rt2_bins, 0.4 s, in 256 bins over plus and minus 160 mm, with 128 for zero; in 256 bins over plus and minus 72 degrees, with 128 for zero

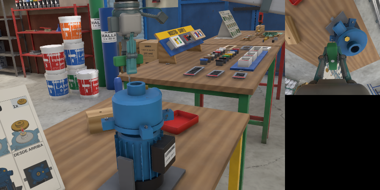R 873 111 304, 0 3 -100, -78 63 2, 20. Base. Camera 490 680 451, 50 -81 -31, -86 -51 -5

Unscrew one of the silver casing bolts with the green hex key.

0 130 127 128 128 128 218 226 128 128 128
